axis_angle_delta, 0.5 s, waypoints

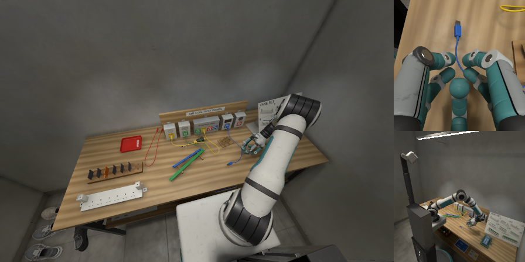R 427 -274 103, -11 63 -77, 69 -51 -52, 22, tips 0 -22 146, 19 -6 146, 8 11 146, 12 -17 93, -14 -4 146. Base. Head -14 49. Camera 18 166 878, 64 -16 -75, -24 -97 0

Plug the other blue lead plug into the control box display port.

position: -1.8 8.5 -9.0; rotation: 0.97 0.21 0.07 9.0; gripper: 2.2; thumb: 0.0 0.0 0.0; index: 0.0 0.0 0.0; middle: 0.0 0.0 0.0; ring: 0.0 0.0 0.0; little: 0.0 0.0 0.0
base: 0.0 0.0 0.0
head: 0.1 0.0
